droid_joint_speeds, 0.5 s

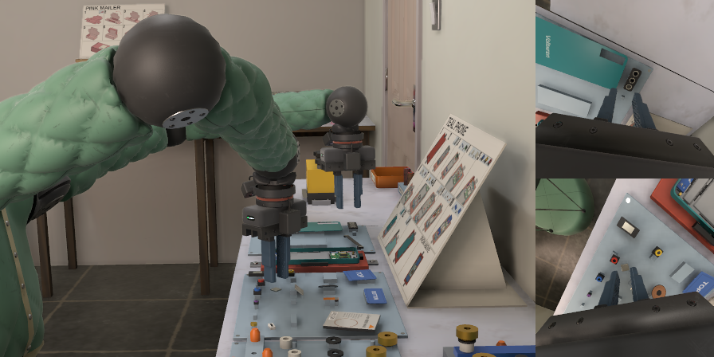R joints 116 9 -107 110 -69 70 -54, 569 191 857, 0 0 -100, 53 85 0, 20. L joints 128 83 -119 108 98 -94 -43, 639 605 890, 2 -4 -100, 92 38 0, 28. Torso joints 449. Camera 857 -1072 1269, -23 96 -19, 97 23 -3

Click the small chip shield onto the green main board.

[-0.04, -0.02, -0.03, 0.01, -0.05, -0.03, 0.02, 0.82, 0.00, 0.00, 0.00, 0.00, 0.00, 0.00, 0.00, 0.74, 0.000]
